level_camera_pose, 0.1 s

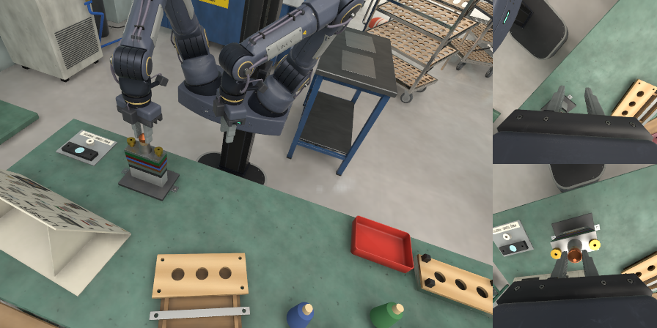R -209 572 602, 0 100 0, 89 0 -46, 27. L 27 541 621, 0 100 0, 38 0 -93, 39. Base. Camera 1576, 11 73 68, 99 -16 0
R448643401500600500589500454027 L507635405500600500538500407039 B500500500

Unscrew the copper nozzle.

R448643401500600500600500499000
